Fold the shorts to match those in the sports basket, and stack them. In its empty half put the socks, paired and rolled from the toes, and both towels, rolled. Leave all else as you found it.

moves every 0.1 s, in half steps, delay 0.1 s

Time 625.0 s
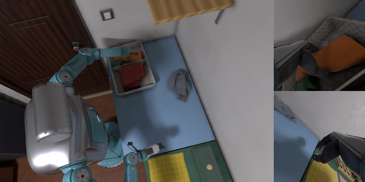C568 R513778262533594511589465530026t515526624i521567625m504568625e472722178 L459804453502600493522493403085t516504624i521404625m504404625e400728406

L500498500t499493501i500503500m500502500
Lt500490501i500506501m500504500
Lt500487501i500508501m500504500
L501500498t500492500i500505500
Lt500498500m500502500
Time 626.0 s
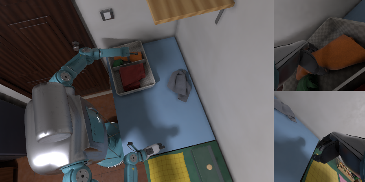C568 R513778262533594511589465530026t515526624i521567625m504568625e472722178 L459804452502600493522493403066t515493625i521412626m504411625e399728407

Li500500499m500501500
hold
hold
L501498498t500499500i500501500m500502500
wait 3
Lm500501500e501494504
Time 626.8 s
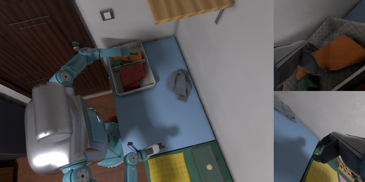C568 R513778262533594511589465530026t515526624i521567625m504568625e472722178 L460804452502600493522493403065t515493624i521413625m504413625e399728407

L501500498
hold
hold
L501498498t500499500i500501500
hold
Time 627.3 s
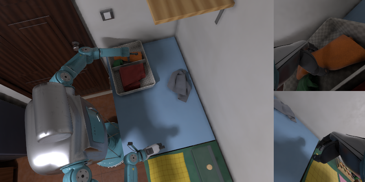C568 R513778262533594511589465530026t515526624i521567625m504568625e473723178 L460803452502600493522493403064t515493624i521413625m504413625e399727407

L500500500
Lm500501500
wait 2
L500490500
L500478500
L500464500
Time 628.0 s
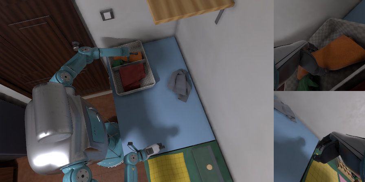C568 R513778262533594511589465530026t515526624i521567625m504568625e473723178 L460801452502600493522493403063t515492624i521414625m504414625e399727408

L500456500t500499500
L501452498t500502500i500498500m500498500
L501452498t500508500i500493500m500492500
L501454498500504500500t500509500i500492500m500492500
L501456498502508501500
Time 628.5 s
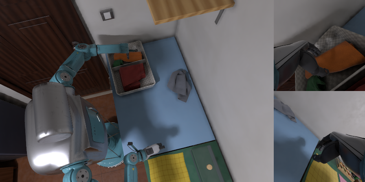C568 R513778262533594511589465530026t515526624i521567625m504568625e473723178 L460791451502600493521493403071t515496625i521410625m504410626e396723410

L504456493502512501500
L510456489504514501500t500501500
L513458485504516501500
L514460481504518501500
L517460478504516501500
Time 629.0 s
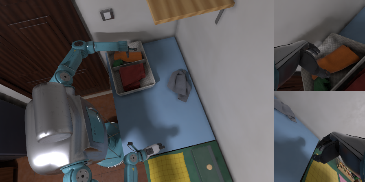C568 R513778262533594511589465530026t515526624i521567625m504568625e473723178 L462778448501600497508497400080t515501624i521406625m504406625e392717413

L520460477504516499500
L517468480504514499500
L511478485502510501500
L507488492
hold
